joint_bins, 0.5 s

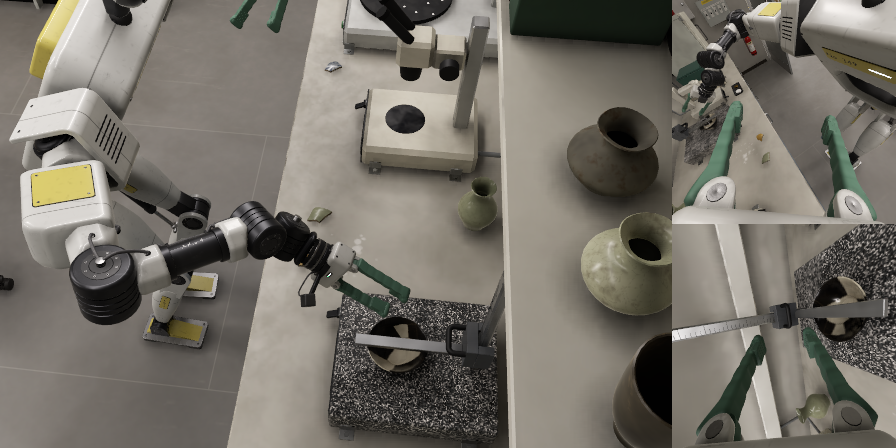R joints -40 118 65 108 -40 -44 36, 757 -478 258, 86 -21 -46, -47 -1 -88, 60. L joints 114 44 -42 117 -65 48 -124, 399 78 458, -34 -83 -44, -75 52 -42, 124. Torso joints 425. Camera 725 -1136 1465, -7 57 -82, 99 11 0

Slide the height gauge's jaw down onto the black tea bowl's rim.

done
